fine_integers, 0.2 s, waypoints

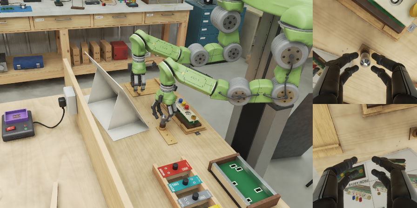R 479 -285 126, 0 0 -100, 14 99 0, 33, tips 18 -24 146, 18 24 147, -18 24 147, -18 -24 147. L 432 -64 78, 0 0 -100, -50 86 0, 30, tips 18 23 146, 18 -23 147, -18 -23 147, -18 24 146. Base. Camera 955 866 837, -38 -75 -54, -91 41 8
47947,-28465,12605,-2231,-31310,-22,3278,1842,-2449,14647,1842,2429,14652,-1842,2399,14681,-1842,-2416,14697,43169,-6369,7815,8164,-30322,-67,2976,1799,2269,14645,1842,-2307,14673,-1842,-2301,14675,-1842,2351,14632,0,0,0

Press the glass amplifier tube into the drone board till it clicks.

47936,-28483,12595,-2231,-31303,-4,3268,1838,-2481,14628,1842,2423,14729,-1842,2384,14693,-1842,-2342,14713,43056,-6420,6049,8165,-30387,-40,2986,1798,2268,14650,1842,-2340,14677,-1842,-2297,14659,-1842,2360,14626,13,10,2
